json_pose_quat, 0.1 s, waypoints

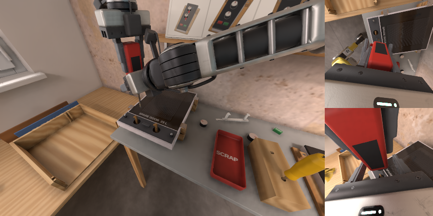R 450 88 257, 66 56 -49, 65 -76 0, 75. L 447 85 317, 0 -1 -100, 64 -77 0, 42. Base. Head 0 40. Camera 125 0 426, 76 0 -64, 0 -100 0
{"right": {"position": [0.450, 0.088, 0.257], "rotation": [0.174, -0.812, -0.297, -0.472], "gripper": 0.075}, "left": {"position": [0.447, 0.085, 0.317], "rotation": [0.003, 0.940, 0.342, -0.003], "gripper": 0.042}, "base": [0.000, 0.000, 0.000], "head": [0.000, 0.700]}

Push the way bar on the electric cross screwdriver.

{"right": {"position": [0.452, 0.085, 0.257], "rotation": [0.173, -0.814, -0.297, -0.468]}, "left": {"position": [0.447, 0.085, 0.318], "rotation": [-0.001, 0.938, 0.346, -0.001], "gripper": 0.032}, "head": [-0.004, 0.694]}
